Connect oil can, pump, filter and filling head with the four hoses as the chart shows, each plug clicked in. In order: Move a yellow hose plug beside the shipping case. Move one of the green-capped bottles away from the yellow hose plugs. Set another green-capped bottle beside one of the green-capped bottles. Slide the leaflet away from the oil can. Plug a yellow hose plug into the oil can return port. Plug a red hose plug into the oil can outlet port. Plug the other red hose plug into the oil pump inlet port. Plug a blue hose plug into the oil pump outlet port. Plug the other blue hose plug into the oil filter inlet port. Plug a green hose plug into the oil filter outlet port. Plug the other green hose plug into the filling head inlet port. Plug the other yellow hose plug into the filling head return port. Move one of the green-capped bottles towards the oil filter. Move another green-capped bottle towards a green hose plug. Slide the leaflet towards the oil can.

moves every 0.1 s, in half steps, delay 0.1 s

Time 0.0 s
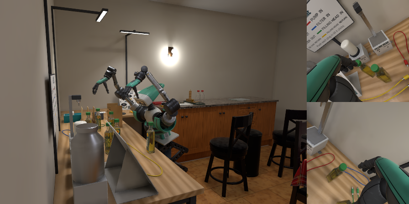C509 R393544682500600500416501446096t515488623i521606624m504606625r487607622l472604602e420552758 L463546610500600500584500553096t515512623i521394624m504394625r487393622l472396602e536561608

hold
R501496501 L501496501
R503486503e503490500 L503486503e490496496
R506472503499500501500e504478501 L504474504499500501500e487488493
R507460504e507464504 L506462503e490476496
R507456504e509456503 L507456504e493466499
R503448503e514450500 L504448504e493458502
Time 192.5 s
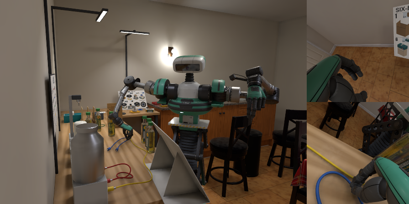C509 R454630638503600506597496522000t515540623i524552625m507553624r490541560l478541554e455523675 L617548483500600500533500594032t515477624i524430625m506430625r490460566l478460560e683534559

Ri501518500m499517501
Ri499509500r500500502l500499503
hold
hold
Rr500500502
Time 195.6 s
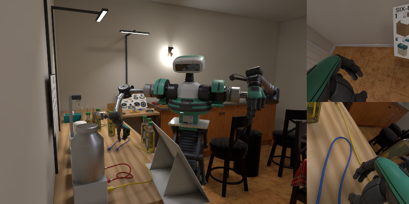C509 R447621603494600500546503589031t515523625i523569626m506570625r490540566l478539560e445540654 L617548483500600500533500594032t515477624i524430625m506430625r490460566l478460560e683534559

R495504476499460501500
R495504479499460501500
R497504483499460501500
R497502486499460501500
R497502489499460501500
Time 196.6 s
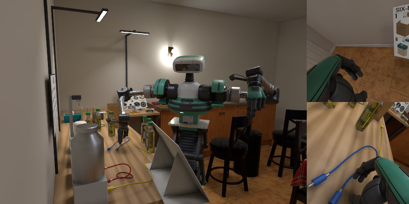C509 R445623596495600495477504597031t515523625i523569626m506570625r490540566l478539560e445544650 L617548483500600500533500594032t515477624i524430625m506430625r490460566l478460560e683534559

R500500500501460501500
R500500500501460501500
R500500500500460503500
R500498500501462501500
R501500499501462501500
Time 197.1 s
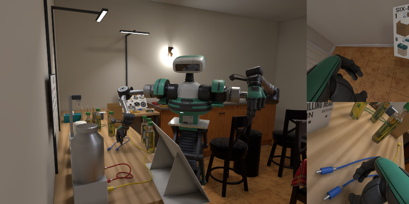C509 R445623596496600494445503583031t515523625i523569626m506570625r490540566l478539560e445542653 L617548483500600500533500594032t515477624i524430625m506430625r490460566l478460560e683534559

R500500500501460501500
R500500497500460503500
R500498494500460503500
R498500493500460503500
R500500492500460503500
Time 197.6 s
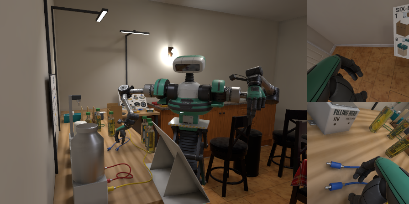C509 R445623594496600493417501556031t515523625i523569626m506570625r490540566l478539560e446539657 L617548483500600500533500594032t515477624i524430625m506430625r490460566l478460560e683534559

R498500487500462503500
R498500484500462506500
R497502480500460506500
R497502477499460504500
R495502473499460504500
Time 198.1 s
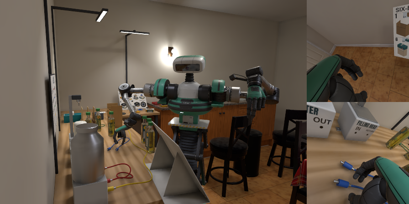C509 R444623590495600492404498528031t515523625i523569626m506570625r490540566l478539560e446537659 L617548483500600500533500594032t515477624i524430625m506430625r490460566l478460560e683534559

R495502473499464504500
R498502482500476503500
hold
hold
hold
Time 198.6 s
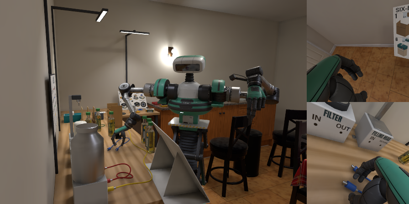C509 R444624586495599491401496511031t515523625i523569626m506570625r490540566l478539560e447536659 L617548483500600500533500594032t515477624i524430625m506430625r490460566l478460560e683534559

R490510510492498500500
R481522520486498500500
R481528520487498502500
R490528513493498502500
R497528503
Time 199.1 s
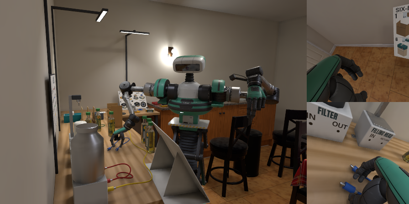C509 R440629589494598483401496509031t515523625i523569626m506570625r490540566l478539560e448534662 L617548483500600500533500594032t515477624i524430625m506430625r490460566l478460560e683534559

R500526500
R500520500
R501516501
hold
R499506501
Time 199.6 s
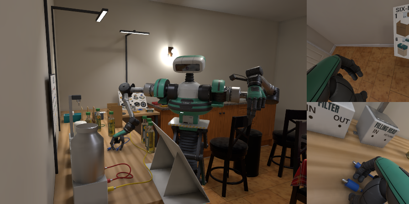C509 R441633589494598483401496509031t515524624i523569626m506570625r490540566l478539560e447536660 L617548483500600500533500594032t515477624i524430625m506430625r490460566l478460560e683534559

hold
hold
R499502501500504500500
R500500503499508501500t500502500i500497500m500497500
Rt500505500i500494500m500495500
R500500500500502500500m500495500
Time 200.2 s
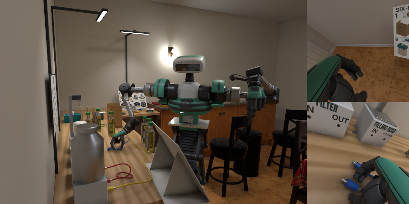C509 R441633589493598482401496513027t515525624i523567626m506568625r490540566l478539560e447537660 L617548483500600500533500594032t515477624i524430625m506430625r490460566l478460560e683534559

R500500500t500505500i500494500m500495500
Rt500505500i500494500m500495500
Rt500504500i500494500m500495500
Rt500504500i500494500m500495500
Rt500499500i500499500m500495500
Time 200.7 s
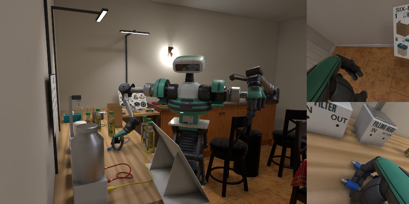C509 R441633589494598483401496513015t515530625i524560626m506561625r490540566l478539560e447537660 L617548483500600500533500594032t515477624i524430625m506430625r490460566l478460560e683534559

Rm500495500
Ri500500499m500495500
Rt500507498i500495498m500499499
Rt501516496i499491498m499497498r500500498l501500498
Rt502522493i498489497m499494496r500500497
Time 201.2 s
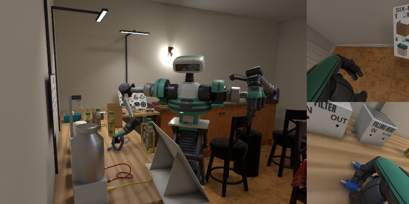C509 R441633589494598483401496513013t515529624i524558625m507557625r490540566l478539560e447537660 L617548483500600500533500594032t515477624i524430625m506430625r490460566l478460560e683534559

Rt502522493i498489496m499492496l501501497
R500498500t503521493i497488495m500491496r500500497
R500492500r500500497l501500497
R500484500t503521493l500500498
R500470500r500500497l500500498
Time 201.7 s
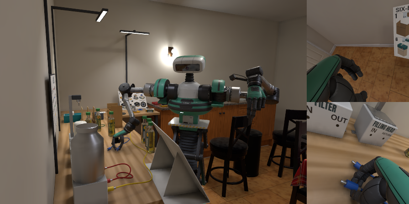C509 R441632589494598483401496513011t514531624i523558626m507556625r490540561l479540555e447536661 L617548483500600500533500594032t515477624i524430625m506430625r490460566l478460560e683534559

R500456500r500501497l500500498e508482521
R500446500
R500442500r500501498l500501498
R500442500
R500446500
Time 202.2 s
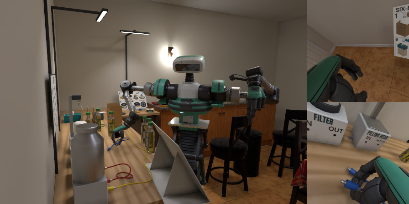C509 R441620590494598483401496513011t514531624i523558626m507556625r490541558l478540553e450530666 L617548483500600500533500594032t515477624i524430625m506430625r490460566l478460560e683534558

R500464500r500501499l500501498
hold
hold
Rr500501499
hold
R502498486500504497500
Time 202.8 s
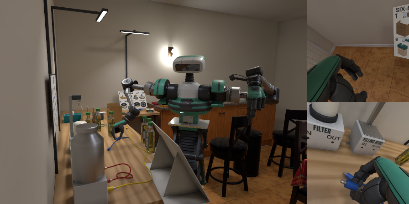C509 R441614590494598483401496512011t514531624i523558626m507556625r490542556l478542551e451528668 L617548483500600500533500594032t515477624i524430625m506430625r490460566l478460560e683534558

R506494464500510494500
R509492445500516489500
R510492438500518486500
R510490435500518486500
R511488433500518486500
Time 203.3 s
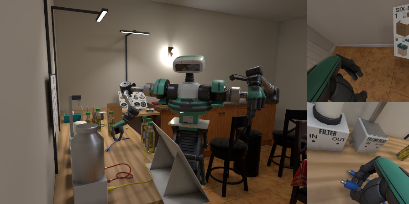C509 R443613579500598483403504523011t514531624i523558626m507556625r490543556l478542551e446537658 L617548483500600500533500594032t515477624i524430625m506430625r490460566l478460560e683534558

R512486432498522484500
R512486429498524482500
R512484426495526479500
R512482426494526478500
R510480432492528479500e499516441
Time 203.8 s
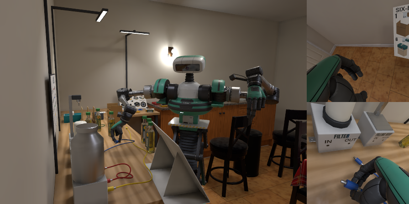C509 R446609561512597479411520542011t514531624i523558626m507556625r490543556l478542551e444547641 L617548483500600500533500594032t515477624i524430625m506430625r490460566l478460560e683534559

R508480442491528478500
R506480456490528479500
R504484470488526478500
R501492482487526479500
R500502489487528479500
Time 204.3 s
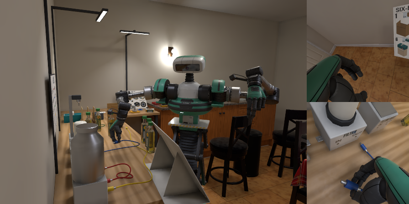C509 R448604548524591467430540559011t514531624i523557626m507556625r490543556l478542551e444548633 L617548483500600500533500594032t515477624i524430625m506430625r490460566l478460560e683534558

R502514486484528479500
R505526477483528481500
R508536463484526482500
R511544450483528483500
R514546439483526486500
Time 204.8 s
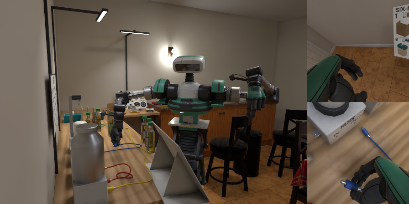C509 R450610541529581449453558566011t514531624i523557626m507557625r490543556l478542551e444551632 L617548483500600500533500594032t515477624i524430625m506430625r490460566l478460560e683534559

R514546436484524488500
R514540439486520489500
R513532449487518493500
R509520464490512496500
R505510483496506499500
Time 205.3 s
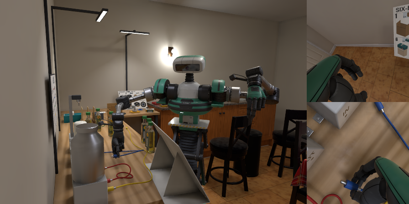C509 R453620525524571434473571565011t514531624i523557626m507556625r490543556l478542551e447558624 L617548483500600500533500594032t515477624i524430625m506430625r490460566l478460560e683534559

hold
hold
hold
R477504495501504496500
R457508490504506490500
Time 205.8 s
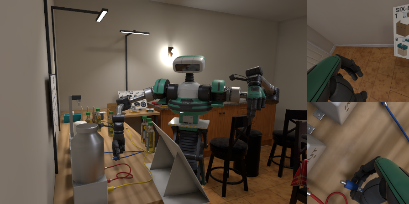C509 R452621524524571433474571566011t514531624i523557626m507557625r490543556l478542551e447558623 L617548483500600500533500594032t515477624i524430625m506430625r490460566l478460560e683534559

R444510486505508489500
R444510486505508489500
R449508487504508490500
R456506488503506491500
R464502491
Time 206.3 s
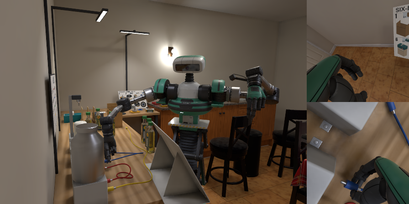C509 R439623521527571435486570570011t514531624i523557626m507557625r490543556l478542551e450560616 L617548483500600500533500594032t515477624i524430625m506430625r490460566l478460560e683534559

R476500491501502499500
R481500493
R487500493500500500500
R486498495
R487496493
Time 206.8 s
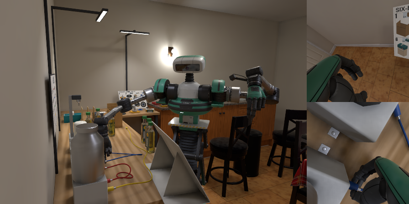C509 R434623519528571435487570570011t514531624i523557625m507557625r490543556l478542551e451560612 L617548483500600500533500594032t515477624i524430625m506430625r490460566l478460560e683534559

R490498496500502500500
hold
hold
hold
R491498497501504499500t506530488i498484494m498487493
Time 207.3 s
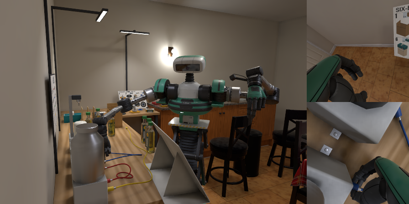C509 R434623518528571435487570570011t513531624i523557625m507557625r490543556l478542551e451560611 L617548483500600500533500594032t515477624i524430625m506430625r490460566l478460560e683534559

R487496493503508494500t507536484i497481492m498484491
R486494492503508494500t508536483m499483491
R484496490501506496500t507536483i495481492
R486496492t508537483m504484492
R484494493
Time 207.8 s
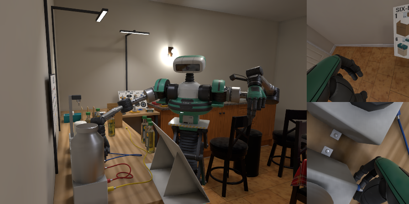C509 R432623517528571435493569572009t508533624i519558626m500557625r490543556l478542551e453559607 L618548483500600500533500594032t515477624i524430625m506430625r490460566l478460560e683534559

R487498493i500479491
R486500492
R486500489
R484500490
R481498493
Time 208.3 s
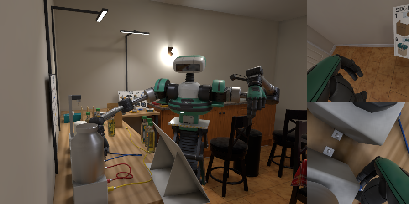C509 R432623516528571436493569572010t507534623i516559626m500558626r490543556l478542551e453559605 L618548484500600500533500594032t515477624i524430625m506430625r490460566l478460560e683534559

R480496498
R479498499497500503500
R479502499497498506500
R480502498
R483502495
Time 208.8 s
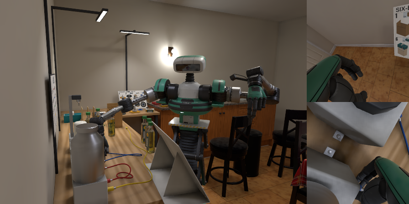C509 R431623517528571436490569572009t506534623i516559626m499558626r490543556l478542551e453559606 L618548484500600500533500594032t515477624i524430625m506430625r490460566l478460560e683534559

R484502493
hold
hold
hold
R483496495500504500500
R480492492500506497500
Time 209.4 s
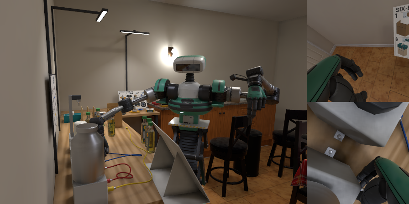C509 R431623516528571436490569572009t506534623i516559626m499558626r490543556l478542551e453559606 L618548484500600500533500594032t515477624i524430625m506430625r490460566l478460560e683534558

R480494489
R480498489
R477496492
R482494496
R483494498
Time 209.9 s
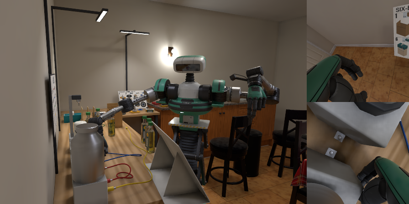C509 R430623516529571436493568573009t506535623i516560626m499559626r490543556l478542551e454559604 L618548484500600500533500594032t515477624i524430625m506430625r490460566l478460560e683534559

hold
hold
R493496499
R501500501t510526490i504478492m506484493
R503500503t503509497i502494498m502495498
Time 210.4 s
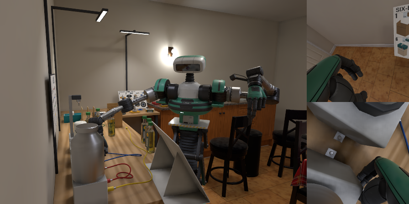C509 R430623516528571435493569572009t507535623i519559626m500559626r490543556l478542551e453559606 L617548483500600500533500594032t515477624i524430625m506430625r490460566l478460560e682534558

Rt499500500i498501500m499501500
Rt498499500i493503500m497501500
Rt499499500i496503500m499502500
Rt500499500i499502500m498502500
Rt503495500i500505499m500505499r500499502l500499502
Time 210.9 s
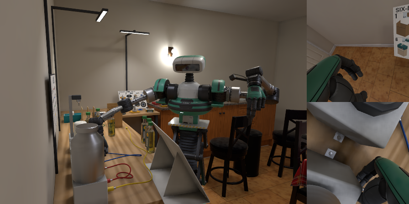C509 R430623516527571435493569572015t506532623i516563627m499562627r490543556l478542551e453559606 L617548483500600500533500594032t515477624i524430625m506430625r490460566l478460560e682534558

Rt506491500i503509499m503510498r500499504l500499503
Rt507492501i505507499m506507499r500497505l501498506
Rt506495501r500499506l500500504
R500498503i503501500m503500500l500500502
R500486514t502500500i503500500m502499500r500501503l500500502
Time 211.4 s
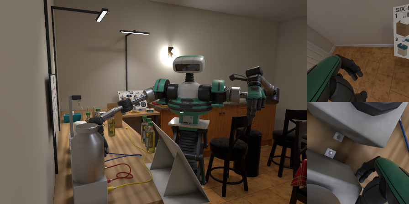C509 R430623516527571435493569572032t514523624i521570625m504571626r490540563l478540556e453559607 L617548483500600500533500594032t515477624i524430625m506430625r490460566l478460560e683534559

R505472527r500500502
R516462529t501500500r500500502
R530458526l500500502
R543454519r500500501
R546456513l501500501
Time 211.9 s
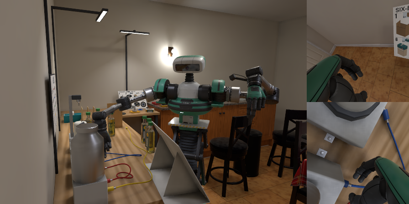C509 R436613523527571435493569572031t515524624i524570625m506570626r490541565l478540559e448556617 L617548483500600500533500594032t515477624i524430625m506430625r490460566l478460560e683534559

R533472506l501499501
hold
hold
hold
hold
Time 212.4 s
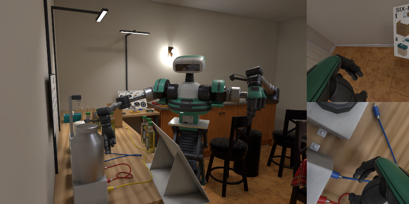C509 R440610523527571435493569572031t515524624i524570625m506570626r490540566l479539560e447555619 L617548483500600500533500594032t515477624i524430625m506430625r490460566l478460560e683534558

R483516498497496506500
R466532495495490511500
R459542494495488514500
R462540491496490513500
R477536486497494509500
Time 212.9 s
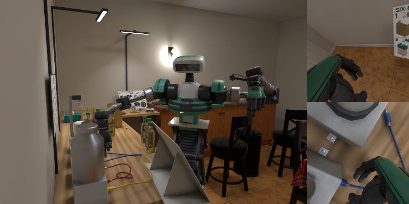C509 R432617522526571435482570569031t515524624i524570625m506570626r490540566l479539560e448557617 L617548483500600500533500594032t515477624i524430625m506430625r490460566l478460560e683534559

R491528480
R501524479
R504520479499500501500
R504512487
R501504496
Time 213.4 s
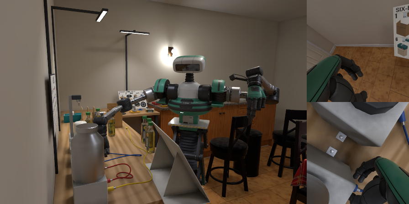C509 R432623517526571434480571568031t515524624i524570625m506570626r490540566l479539560e451560612 L617548483500600500533500594032t515477624i524430625m506430625r490460566l478460560e683534559

hold
Rt500503500i500497500m501496500
Rt500505500i500495500m501494500
Ri500495500
Rt500504500i500495500m500494500
Rt500504500i500495500m500494500
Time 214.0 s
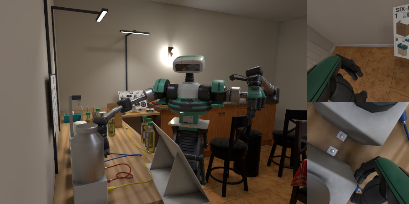C509 R432623517526571434480571568021t515528624i524565625m507563626r490540566l479539560e451560612 L617548483500600500533500594032t515477624i524430625m506430625r490460566l478460560e683534559

Rt500504500i500495500m500494500
Rt500499500i500494500m500494500
Rt500499500i500494500m500494500
Ri500494500m500499499
Rt501507498i500498499m499497498
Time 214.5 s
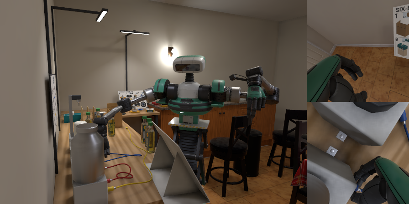C509 R432624517526571434480571568014t515528625i524558626m507557626r490540566l479539560e451560612 L617548483500600500533500594032t515477624i524430625m506430625r490460566l478460560e683534558

Rt501516496i499496498m499495497r500500498l500501498
Rt502521494i498494497m499492496r500500497l501500497
R501498501t501515496m500493497
R504498504503502497500r500500497l501500497
R509498505503502494500i499492497r500500497
R510498504t501515496m499492497l500500498
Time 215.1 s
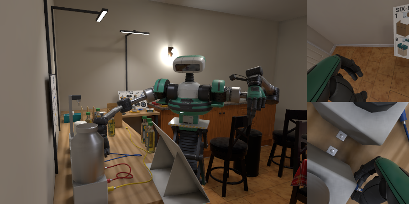C509 R432623517526571434482570569011t515531624i524559626m507557626r491540562l479539556e451559611 L617548483500600500533500594032t515477624i524430625m506430625r490460566l478460560e683534558

Rt501517495i498491497m499491496r499500497l500500498
R507500504t500519494l500500498
Rt501521493i498489496m499489495r500501497l500501498
Rl500501498
R504498501503502497500t502531487i497485494m499485492
